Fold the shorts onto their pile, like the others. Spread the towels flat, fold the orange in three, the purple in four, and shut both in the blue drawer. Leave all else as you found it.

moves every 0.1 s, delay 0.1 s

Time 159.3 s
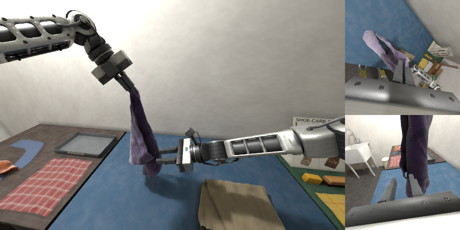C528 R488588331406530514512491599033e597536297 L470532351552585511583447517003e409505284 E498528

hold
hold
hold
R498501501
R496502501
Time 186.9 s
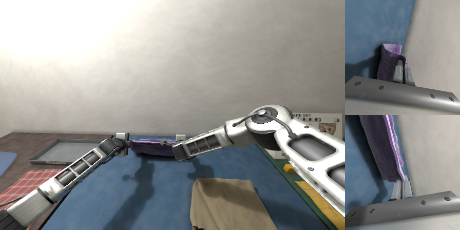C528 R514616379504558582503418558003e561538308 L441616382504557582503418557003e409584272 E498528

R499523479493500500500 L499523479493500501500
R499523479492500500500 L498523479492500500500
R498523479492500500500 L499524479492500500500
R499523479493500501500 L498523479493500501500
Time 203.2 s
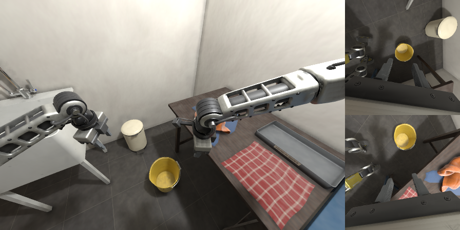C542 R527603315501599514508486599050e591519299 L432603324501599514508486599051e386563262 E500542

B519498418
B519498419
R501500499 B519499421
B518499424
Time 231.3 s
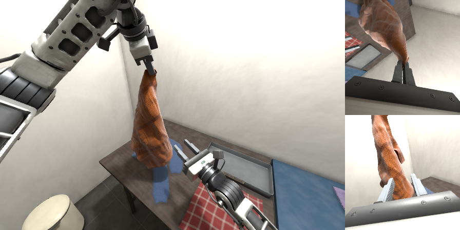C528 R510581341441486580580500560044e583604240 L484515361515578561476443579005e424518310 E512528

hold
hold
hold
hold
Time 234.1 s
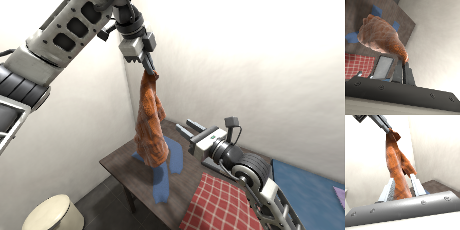C528 R511552336436494577577500564041e577603249 L484515361519581555530442575005e423516309 E512528

R499483501499499499500 L500500500501508505500
R498483501 L500500500501508505500
R497483501499499500497 L500500500501508504500
R497483502499499499500 L500500500501509504500
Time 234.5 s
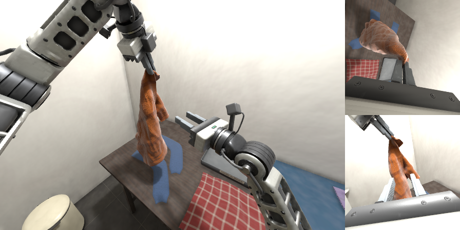C528 R510544336435495576576500565038e576600256 L485515361520582554543443570005e423516309 E512528

R497483503499499499500 L499500500501509504500
R496483503499499499500 L500499500501508505500
R495483503 L500499499501508505500
R495483504499499499500 L501500499502508505500
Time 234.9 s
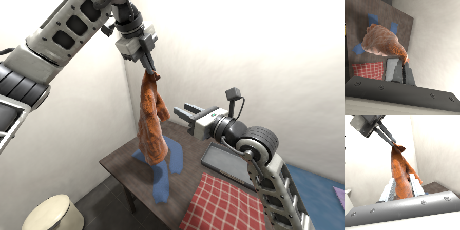C528 R509538337434497575575500566038e575597261 L485515361521583552553445564005e423516309 E512528

R495483504 L500500500502508504500
R495483504499499500500 L500500500501509504500
R494483505499499499500 L500500500501509504500
R494485505 L500500500501507504500
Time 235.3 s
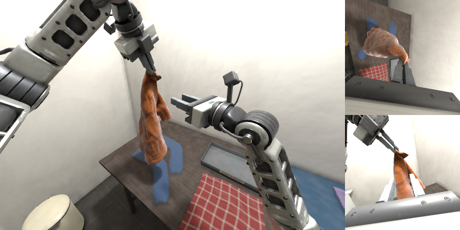C528 R506530340433499574574500567038e572590270 L485515361523583551566448555005e423516309 E512528

R495487504500499500500 L500500500501506503500
R496490503500499500500 L500500500501505503500
R498493502 L500500500500504502500
R499496501 L500500500500502501500
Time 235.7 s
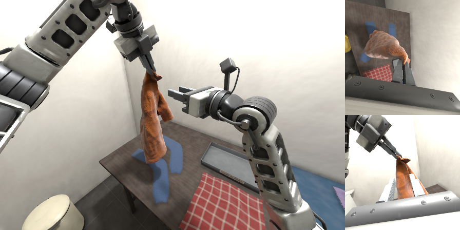C528 R504525341432500573573500568038e571586274 L484515361523583550571451550005e423516309 E512528

L500499500
hold
hold
hold
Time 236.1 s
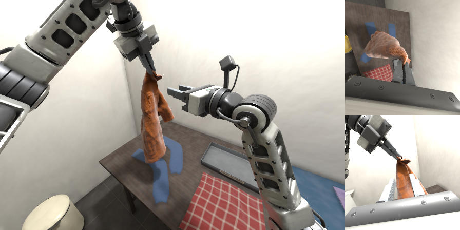C528 R504525341432499573573500568038e571586275 L484515361523583550572451549005e423516309 E512528

hold
hold
hold
hold
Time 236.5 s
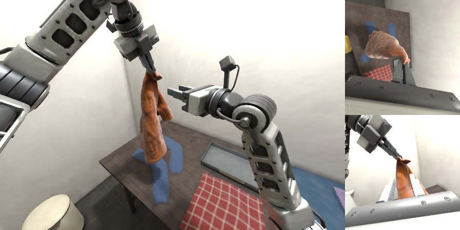C528 R504525341432499573573500568038e571586275 L484515361523583550572451549005e423516309 E512528

hold
hold
hold
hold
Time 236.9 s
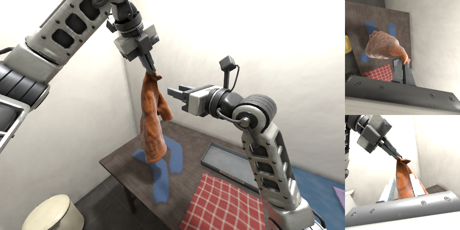C528 R504525341432499573573500568038e571586274 L484515361523583550572450549005e423516309 E512528

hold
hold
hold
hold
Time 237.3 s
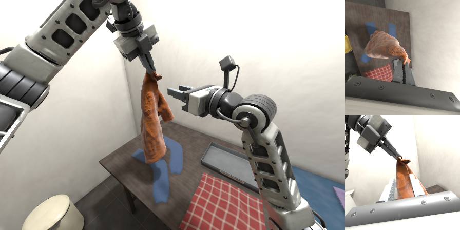C528 R504525341432499573573500568038e571586274 L484515361523583550572451549005e423516309 E512528

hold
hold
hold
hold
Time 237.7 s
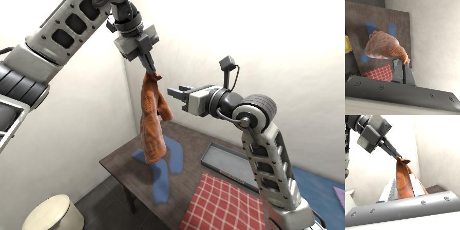C528 R504525341432499573573500568038e571586274 L484515361523583550572451549005e423516309 E512528

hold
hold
R501503499 L500500500500501501500
R501506497501500501500 L500500500500503501500
R502510495502500502500 L501499499500504501500
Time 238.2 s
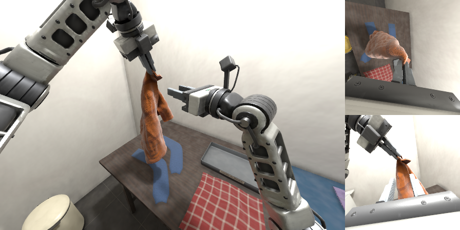C528 R505526341432499573573500568038e571587273 L484515361523584550572451549005e423516309 E512528

R503513494502499502500 L501498499500505501500
R504517493503499503500 L501498499501506501500
R504519492503500503500 L502498500501507502500
R504519492503500503500 L501499500500507502500
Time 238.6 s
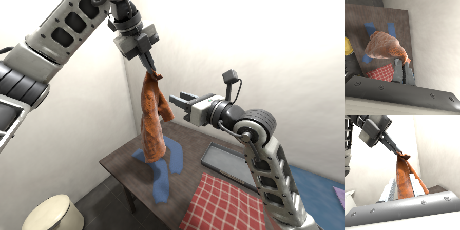C528 R506532338432494573573500568038e573594265 L485514361526584548576452543005e423515309 E512528

R504519493504499503500 L501498499500507502500
R503520494504499503500 L501498499500507501500
R502519494503500504500e509511477 L502498499501507501500
R502519494503500504500e509509478 L501499500501507502500
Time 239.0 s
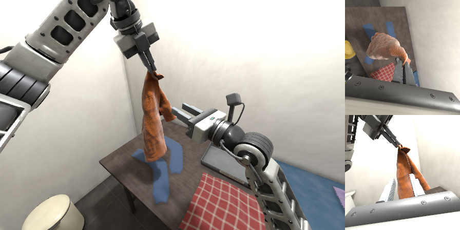C528 R507539335432488572573500569038e575599257 L485513360528584546581454536005e423515309 E512528

R502520495503500503500 L501499500501507502500
R502520496504499503500 L501498500500507501500
R501519497504499503503 L501498500500507501500
R501520497503500503500 L502498499501507502500
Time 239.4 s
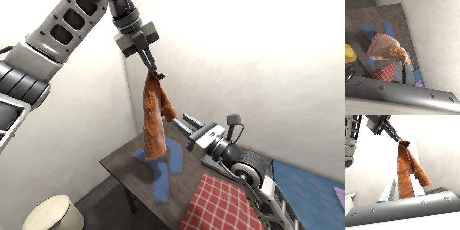C528 R508549333432480571572500569038e581603247 L486513360531585543585455526005e424515309 E512528

R500520497503500503500 L502498499501507502500
R500520499504499504500 L501498499501507501500
R499519500504499504500 L501498500501507501500
R499519500503500503500 L501499500501507501500
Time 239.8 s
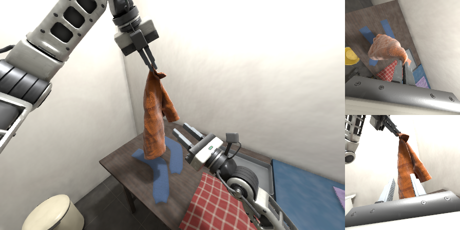C528 R508557332433472569572500570041e587602243 L486512360534585541588457517005e424515309 E512528

R499520499503500503500 L501498499501507501500
R499520499504500503500 L501498499501507501500
R499520500504500504500 L502498500501507501500
R499520501504499504500 L502499500501507501500
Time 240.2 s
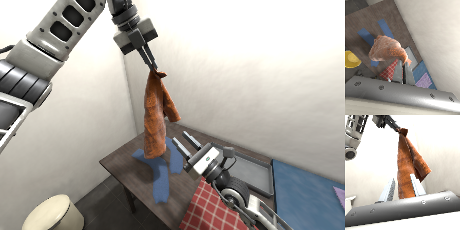C528 R508566332435465567572500570041e593598244 L487511360537585538590458507005e425515309 E512528

R498520501503499503503 L501498500502507501500
R498519501503500503500 L501498500502507501500
R497520500504500503500 L501498499501507501500
R497520501504500504500 L501498499501508500500
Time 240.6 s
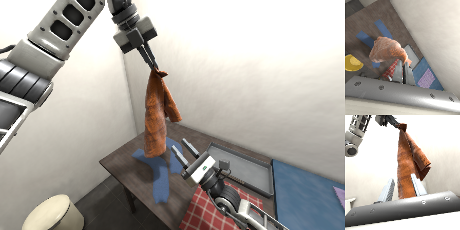C528 R507575332436459565572500570044e594596247 L488511360539585536591459497005e425515309 E512528

R496519502504499504500 L501498500502508500500
R496518502503499503500 L501499500501506501500
R496516502502500502500 L501499500501505501500
R497512501502500502500 L501498499501504500500
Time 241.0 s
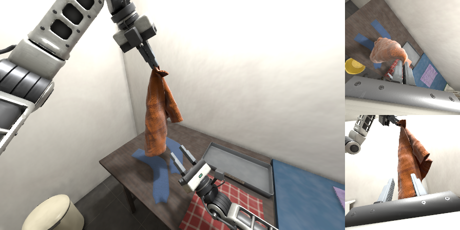C528 R506583333438452562571500571044e591596250 L488510360542585533591460488005e426515309 E512528

R498508501 L500499499501503500500
R499504501 L500500500501502500500
R500502500500500500500
R500500500
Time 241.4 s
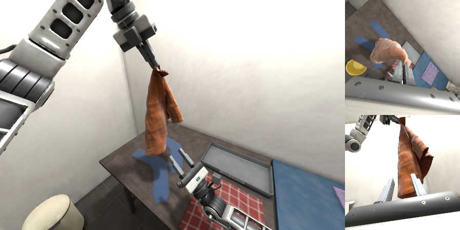C528 R505586333439450561571500571044e589597251 L488510360543584533590460484005e425515309 E512528

hold
hold
hold
hold
hold
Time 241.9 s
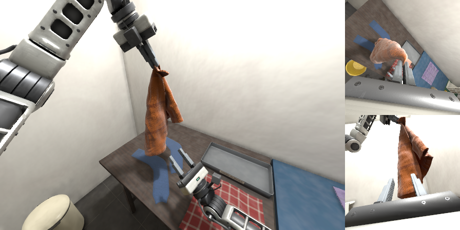C528 R505586333439450561571500571044e589597251 L488510360543584533590460484005e425515309 E512528

hold
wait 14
R501499502501499501500
R501497505501499502497
R502494509502498502500
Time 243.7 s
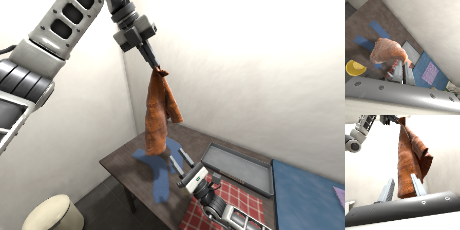C528 R505586334439449561570500571044e589596252 L488510360543584533590460484005e425515310 E512528

R503492512503497503500
R504491514504496504500
R504490515504496505495
R505489517504496505500
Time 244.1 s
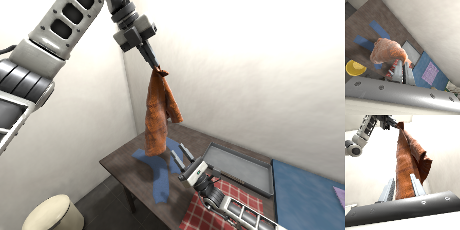C528 R506583338439444556567500574041e588594258 L488510360543584533590460484005e425515310 E512528

R505489517504496505497
R505490516504497505500
R504490516504497505497
R504489516504497505500
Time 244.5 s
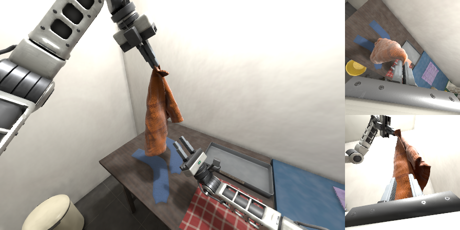C528 R509578346441435548563501578030e582589267 L488510360543584533590460484005e425515309 E512528

R505489517504497505500
R505491515504497505500
R504492512504497505497
R503494509503498504500
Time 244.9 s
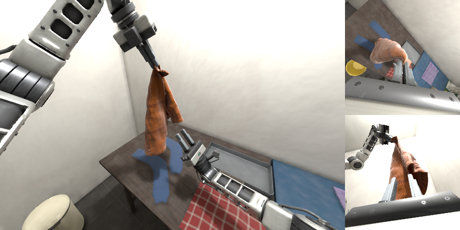C528 R510574353443429542559500581030e577586272 L488510360543584533590460484005e425515309 E512528

R502496507
R501498504501500501500
hold
hold
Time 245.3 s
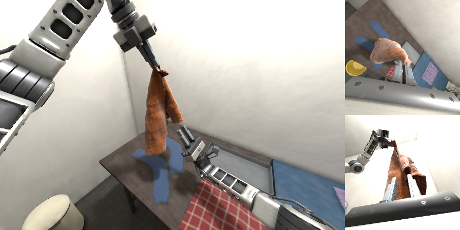C528 R511572356445426538558500582027e572584276 L488510360543584533590460484005e425515310 E512528

hold
R499499501
R498497502
R496494503
R495492504
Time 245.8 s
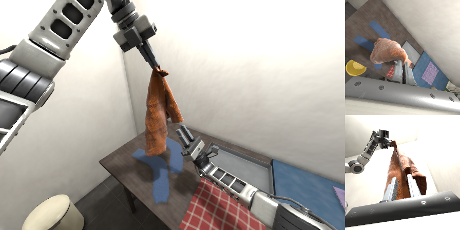C528 R511571356445426538558500582027e571584276 L488510360543584533590460484005e425515309 E512528

R493490505
R493489505
R493489506
R493489506
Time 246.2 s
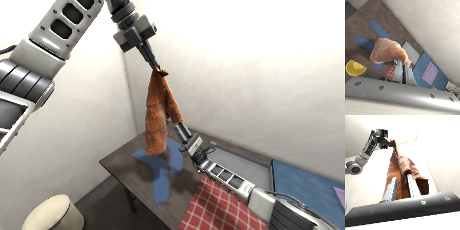C528 R508567358445426538558499582027e570582278 L488510360543584533590460484005e425515309 E512528

R493490505
R494492504
R496493504
R497495503
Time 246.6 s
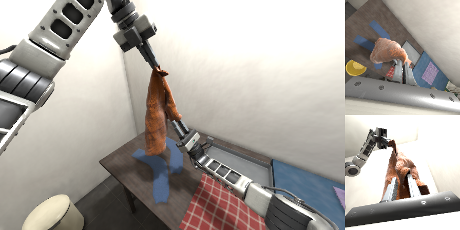C528 R505563360445426538558500582027e568580280 L488510360543584533590460484005e425515310 E512528

hold
hold
R500500500
hold
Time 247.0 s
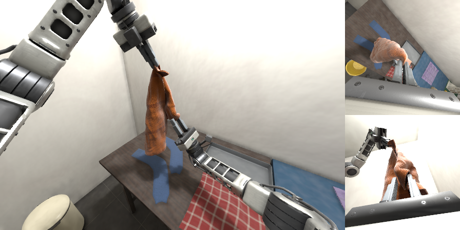C528 R504562361445425538558500582027e567580280 L488510360543584533590460484005e425515310 E512528

hold
hold
hold
hold
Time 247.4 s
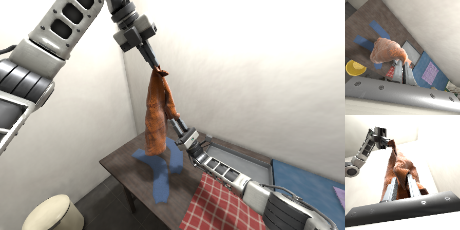C528 R504562361445425538558500582027e567580280 L488510360543584533590460484005e425515310 E512528

R500500500500500500473
hold
hold
hold
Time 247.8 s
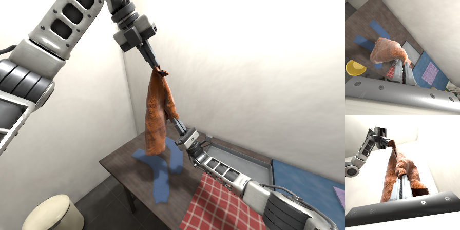C528 R504562361445425538558500582003e567580280 L488510360543584533590460484005e425515310 E512528

hold
hold
hold
hold
